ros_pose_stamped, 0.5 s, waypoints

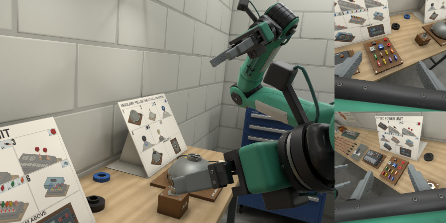R 441 -170 453, 70 48 -53, 41 -88 -26, 69. L 453 192 288, 60 -62 -51, -74 -67 -6, 110. Base. Camera 487 578 446, 10 -98 -18, -99 -12 8
right_pose: {position: {x: 0.4408, y: -0.1703, z: 0.4531}, orientation: {x: -0.866, y: -0.129, z: -0.434, w: 0.213}}
right_gripper: {position: 0.0693}
left_pose: {position: {x: 0.4527, y: 0.1922, z: 0.2881}, orientation: {x: 0.788, y: -0.365, z: 0.463, w: 0.178}}
left_gripper: {position: 0.1100}
base: {forward: 0.0000, left: 0.0000, turn_left: 0.000}

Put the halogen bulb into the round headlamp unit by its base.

right_pose: {position: {x: 0.5066, y: -0.2108, z: 0.2659}, orientation: {x: -0.922, y: 0.023, z: -0.385, w: 0.042}}
right_gripper: {position: 0.0498}
left_pose: {position: {x: 0.4530, y: 0.1917, z: 0.2881}, orientation: {x: 0.788, y: -0.365, z: 0.463, w: 0.177}}
base: {forward: -0.0001, left: 0.0001, turn_left: 0.000}
